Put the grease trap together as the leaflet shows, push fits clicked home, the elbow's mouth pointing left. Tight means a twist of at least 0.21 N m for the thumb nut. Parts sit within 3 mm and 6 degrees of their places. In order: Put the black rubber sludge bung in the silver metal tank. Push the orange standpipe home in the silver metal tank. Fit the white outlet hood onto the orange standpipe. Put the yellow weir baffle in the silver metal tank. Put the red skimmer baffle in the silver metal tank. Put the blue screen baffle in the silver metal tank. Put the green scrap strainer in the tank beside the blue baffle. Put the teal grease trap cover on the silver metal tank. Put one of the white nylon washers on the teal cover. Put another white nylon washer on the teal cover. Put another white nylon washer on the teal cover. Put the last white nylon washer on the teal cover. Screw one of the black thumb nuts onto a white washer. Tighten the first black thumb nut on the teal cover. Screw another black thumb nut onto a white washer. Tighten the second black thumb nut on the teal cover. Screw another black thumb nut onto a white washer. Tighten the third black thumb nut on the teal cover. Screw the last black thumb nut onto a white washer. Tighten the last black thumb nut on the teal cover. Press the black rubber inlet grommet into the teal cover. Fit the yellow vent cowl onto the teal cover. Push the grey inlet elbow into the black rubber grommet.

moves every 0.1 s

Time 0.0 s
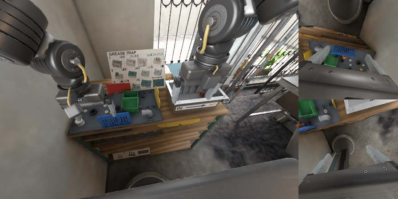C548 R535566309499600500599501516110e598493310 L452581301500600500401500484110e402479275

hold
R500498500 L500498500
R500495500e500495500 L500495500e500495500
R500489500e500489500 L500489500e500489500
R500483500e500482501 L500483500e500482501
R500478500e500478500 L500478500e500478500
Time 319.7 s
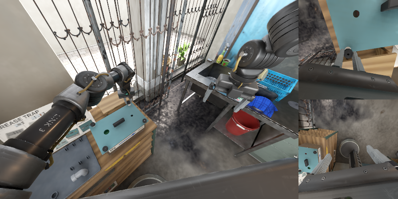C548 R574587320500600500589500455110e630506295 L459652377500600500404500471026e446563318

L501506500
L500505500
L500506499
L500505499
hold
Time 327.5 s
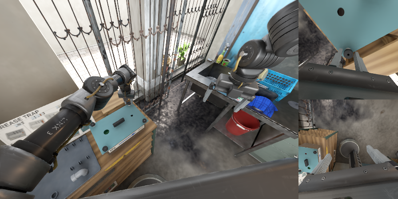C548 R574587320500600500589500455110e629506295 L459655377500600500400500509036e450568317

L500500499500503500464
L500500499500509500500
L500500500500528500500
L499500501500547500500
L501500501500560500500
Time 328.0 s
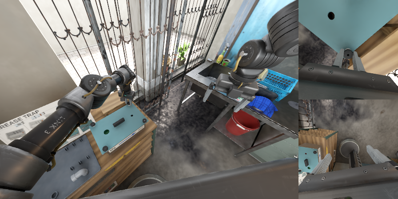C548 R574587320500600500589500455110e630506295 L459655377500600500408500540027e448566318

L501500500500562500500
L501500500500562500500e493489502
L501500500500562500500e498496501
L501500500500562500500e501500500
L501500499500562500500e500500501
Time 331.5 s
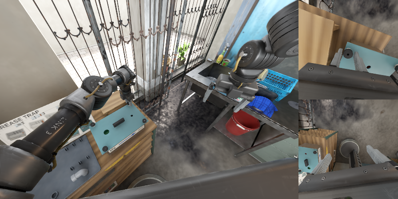C548 R574587320500600500589500455110e629506295 L459656377500600500579500438036e449568317

L500500500500441500500e500500500
L499500500500440500500e500501500
L500500500500441500500e500500500
L501500500500441500500e500499500
L500500500500442500500e501500500
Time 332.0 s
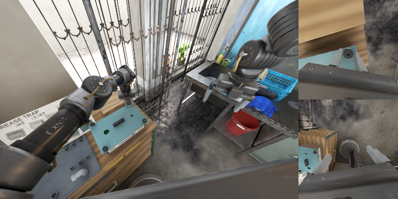C548 R574587320500600500589500455110e629506295 L459656377500600500595500531036e449568317

L500500499500441500500e499500500
L500500499500441500500e499500500
L500500500500441500500e500500500
L500499500500441500500e502501499
L500499500500441500500e501500500
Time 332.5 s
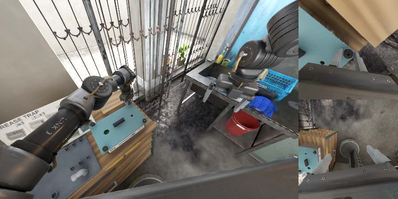C548 R574587320500600500589500455110e630506295 L459656377500600500527500596036e450568317

L500500499500441500500e499499501
L499500500500441500500e500500500
L500500500500441500500e499499500
L500500500500442500500e501500500
L500500499500441500500e500500500
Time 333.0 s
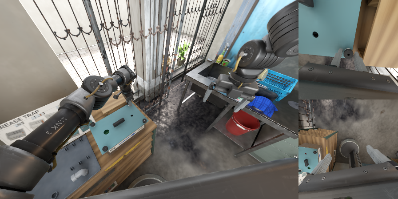C548 R574587320500600500589500455110e630506295 L460655377500600500436500577036e450567317

L500499500500440499500e500500500
L500500499500441499500e499501500
L499500500500444500500e501501500
L499500500500463500500
L500500500500483500500
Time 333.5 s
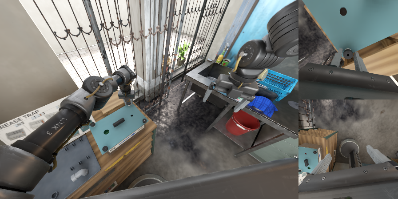C548 R574587320500600500589500455110e630506295 L459655377500600500400500498036e450568317

hold
hold
hold
L499499500500503500464
L499499500500509500500
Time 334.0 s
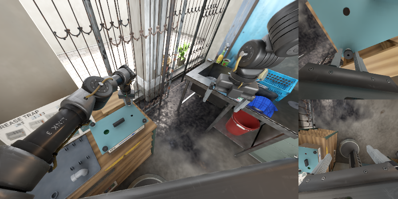C548 R574587320500600500589500455110e629506295 L459655377500600500400500497035e450568317

L500499500500527500500
L500500500500545500500
L500500500500557500500
L500500500500559500500
L500500500500558500500e495491502
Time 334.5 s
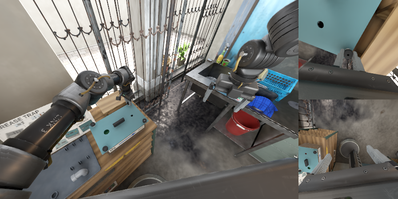C548 R574587320500600500589500455110e630506295 L459655377500600500427500568026e445563319

L501500500500558500500e499496500
L501500500500559500500e501500499
L501500499500559500500e500500500
L501500499500559500500e501501500
L501500499500559500500e500500499
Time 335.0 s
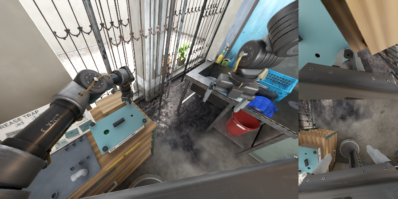C548 R574587320500600500589500455110e630506295 L459655377500600500516500599026e445562318

L501500499500559500500e500499499
L501501499500560500500e500498500
L501501499500559500500e501501500
L501501499500559500500e500501499
L501501498500559500500e499502500
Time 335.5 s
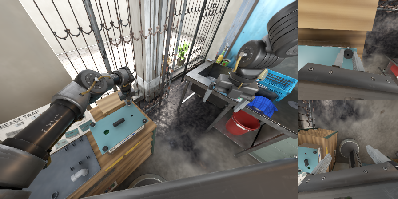C548 R574587320500600500589500455110e630506295 L459656377500600500591500542026e445562319

L501501498500559500500e499502500
L501501498500559500500e499502500
L500501498499560500500e501501499
L500501498499559500500e501499500
L500501498500560500500e499500501
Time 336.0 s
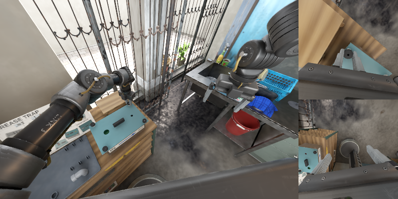C548 R574587320500600500589500455110e629506295 L459656377500600500585500448026e445562319

L500501498500560500500e499501501
L500501498500559500500e499501501
L500501499500559500500e500500501
L500501499500559500500e501502500
L500501499500559500500
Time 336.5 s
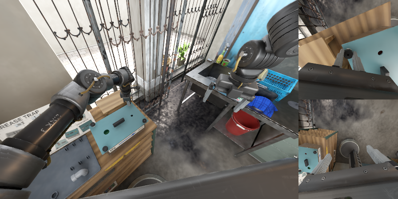C548 R574587320500600500589500455110e629506295 L459656377500600500503500400026e445562319

L500501499500555500500
L499501499500537500500
L499501499500517500500
hold
hold
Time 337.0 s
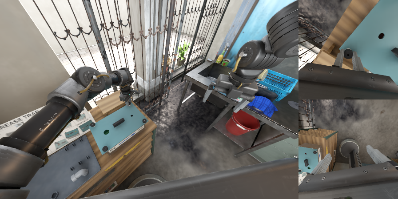C548 R574588320500600500589500455110e629506295 L459656377500600500461500408026e444559319

hold
L499500500500500500500
hold
hold
hold
L500500500500500500500
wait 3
L500500500500496500510
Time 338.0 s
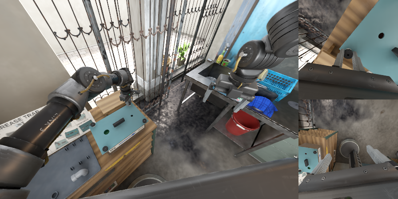C548 R574588320500600500589500455110e629506295 L460656377500600500460500408025e444559319

L499501500500490500500
L499501500500472500500e503513498
L499500499500454500500
L500500498499442500500
L500500499500440500500
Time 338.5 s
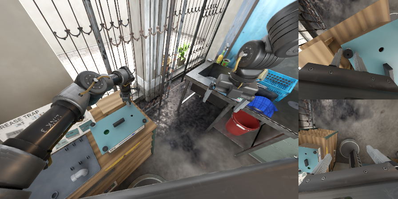C548 R574588320500600500589500455110e630506295 L459656377500600500512500401035e446564318

L501500499500440500500
L500500500500439500500e511510497
L500500500500440500500e507505498
L499500500500440500500e502501501
L500500500500440500500e501500500
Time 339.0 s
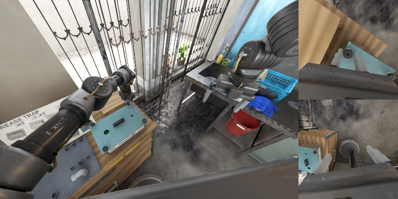C548 R574588320500600500589500455110e629506295 L459656377500600500591500458035e449568317

L500500500499439500500e500498500
L500500500500439500500e499499500
L500499500500440500500e501500500
L500500499500439500500e501501500
L500500499500440500500e500500500
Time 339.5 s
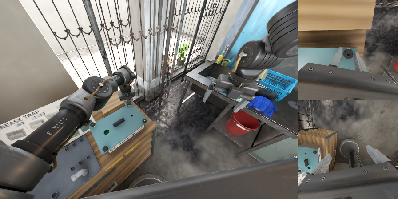C548 R574588320500600500589500455110e629506295 L459656377500600500584500554035e450568317

L500500500500439500500e500500500
L500500500500440500500e500500500
L500500500500439500500e501500500
L500500500500439500500e499499500
L500500500500438500500e500499500
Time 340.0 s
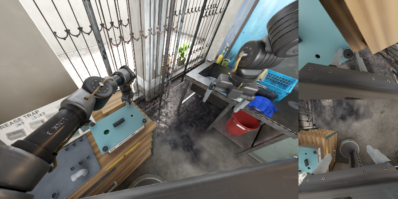C548 R574588320500600500589500455110e629506295 L459656377500600500499500600035e450568317

L500500499500439500500e501501500
L500499499500440500500e500499500
L500500499500440499500e499501500
L499499500500440499500e500501500
L499500500500439500500e500500500
